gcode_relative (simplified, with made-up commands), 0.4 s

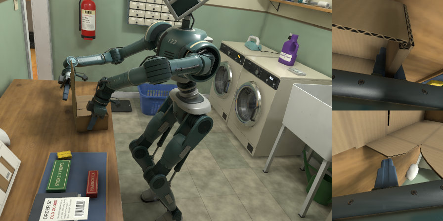R 576 -139 849, 24 75 -62, -21 66 72, 0. L 504 125 828, 35 -2 -94, 7 100 0, 9. Base. Camera 704 1148 1463, -43 -78 -45, -90 42 14

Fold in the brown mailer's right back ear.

T1 G91 G1 X-45.5 Y4.4 Z-1.7
T2 G91 G1 X0.0 Y0.0 Z0.0 A0.0 B0.0 C0.0 S4.8
